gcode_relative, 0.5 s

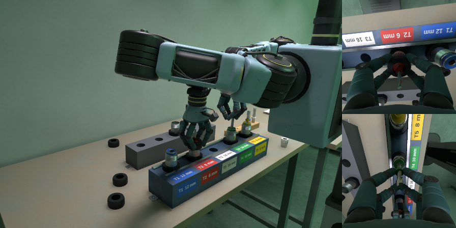R 335 -28 193, 0 0 -100, -100 1 0, 11, tips 18 -12 130, 19 14 130, -19 6 128, -19 -5 128. L 334 165 140, 0 0 -100, 11 99 0, 25, tips 20 21 130, 19 -21 130, -19 -22 130, -19 22 130. Base. Camera -191 751 490, 71 -64 -31, -67 -75 2

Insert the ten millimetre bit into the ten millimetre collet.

T1 G91 G1 X0.5 Y0.2 Z-30.3 A0.0 B0.0 C0.0 S0.0
T1 M100 (thumb) 0.0 -3.1 2.0
T1 M100 (index) 0.5 3.4 2.4
T1 M100 (middle) 0.0 3.0 2.7
T1 M100 (ring) 0.0 -2.5 1.9
T2 G91 G1 X0.2 Y0.4 Z-0.1 A-0.2 B-0.1 C-57.7 S11.0
